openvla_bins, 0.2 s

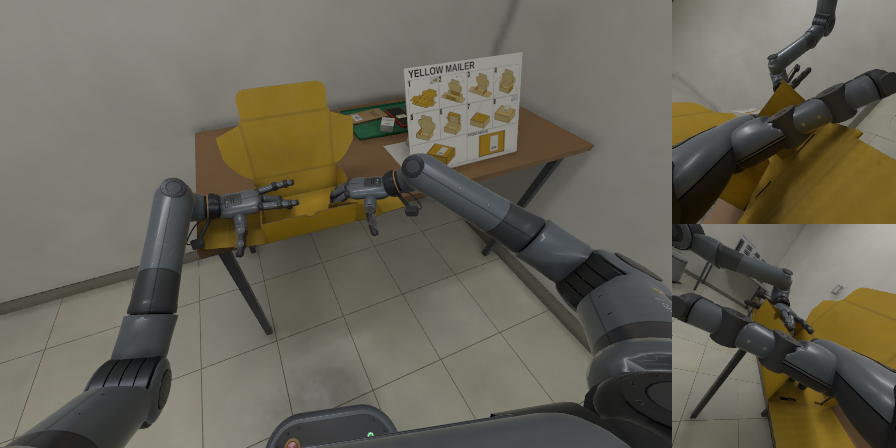R 31 -28 696, -35 57 74, -92 -36 -16, 65, tips 124 0 32, 27 81 125, 6 82 124, -15 78 121. L -174 -15 699, 48 31 83, -82 48 30, 96, tips 123 0 32, 33 -142 97, 6 -101 130, -23 -151 88. Base. Head -7 49. Camera 1259, 0 -66 -75

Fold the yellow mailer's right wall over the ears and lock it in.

128 128 128 128 128 128 171 128 128 128 128 128 128 128 128 128 128 128 128 128 129 129 128 128 128 255 128 128 128 128 128 128 128 128 128 128 128 128 128 128 128 128 128
